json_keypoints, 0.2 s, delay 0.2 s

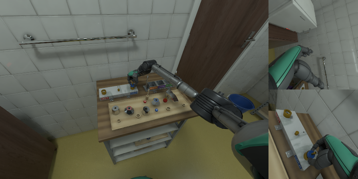R 663 -178 66, 1 0 -100, 84 55 1, 11, tips 14 29 124, 18 65 125, 7 45 70, -10 42 62, -22 41 56. L 246 471 440, 85 -50 17, -53 -75 41, 96, tips 15 12 123, 21 -106 124, 4 -106 125, -13 -107 122, -28 -104 102. Base. Head -16 38. Camera 125 -24 549, 69 -22 -69, -27 -96 3
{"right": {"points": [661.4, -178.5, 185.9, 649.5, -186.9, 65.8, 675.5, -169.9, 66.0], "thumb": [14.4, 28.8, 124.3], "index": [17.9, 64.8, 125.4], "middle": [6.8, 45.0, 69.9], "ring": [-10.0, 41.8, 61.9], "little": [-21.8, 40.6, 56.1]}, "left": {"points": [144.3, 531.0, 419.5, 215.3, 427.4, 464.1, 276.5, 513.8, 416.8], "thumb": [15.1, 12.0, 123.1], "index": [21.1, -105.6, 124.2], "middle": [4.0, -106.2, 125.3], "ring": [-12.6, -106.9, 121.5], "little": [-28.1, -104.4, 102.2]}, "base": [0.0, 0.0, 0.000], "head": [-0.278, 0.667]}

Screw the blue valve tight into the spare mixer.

{"right": {"points": [660.9, -178.2, 186.3, 646.2, -188.4, 66.2, 677.7, -167.8, 66.4], "thumb": [18.3, 23.5, 124.3], "index": [14.5, 69.5, 125.5], "middle": [6.8, 45.0, 69.2], "ring": [-10.0, 41.8, 62.0], "little": [-21.5, 40.6, 56.2]}, "left": {"points": [144.0, 531.0, 419.6, 214.9, 427.4, 464.2, 276.1, 513.8, 416.9]}, "base": [-0.1, -0.1, 0.000], "head": [-0.276, 0.666]}
